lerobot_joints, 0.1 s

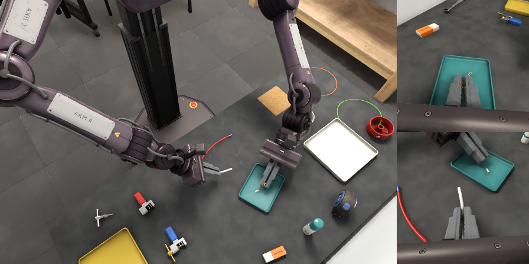R joints 67 51 -113 88 -8 6 -121, 527 -137 45, 36 61 -71, 89 -45 6, 4. L joints 48 10 -67 34 -32 21 -153, 639 -30 27, 33 -78 -53, -92 -40 1, 5. Torso joints 824. Camera 768 -350 829, -42 28 -86, 59 81 -3
{"right_j1.pos": 67.0, "right_j2.pos": 50.7, "right_j3.pos": -112.6, "right_j4.pos": 88.4, "right_j5.pos": -8.3, "right_j6.pos": 6.3, "right_j7.pos": -121.5, "right_grip.pos": 4, "left_j1.pos": 48.4, "left_j2.pos": 9.9, "left_j3.pos": -67.0, "left_j4.pos": 33.8, "left_j5.pos": -32.1, "left_j6.pos": 21.1, "left_j7.pos": -152.7, "left_grip.pos": 4, "t1.pos": 824.0}

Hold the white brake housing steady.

{"right_j1.pos": 64.6, "right_j2.pos": 48.5, "right_j3.pos": -112.0, "right_j4.pos": 84.6, "right_j5.pos": -8.4, "right_j6.pos": 7.3, "right_j7.pos": -118.1, "right_grip.pos": 0, "left_j1.pos": 48.7, "left_j2.pos": 9.7, "left_j3.pos": -67.9, "left_j4.pos": 33.3, "left_j5.pos": -31.6, "left_j6.pos": 21.6, "left_j7.pos": -152.2, "left_grip.pos": 0, "t1.pos": 824.0}
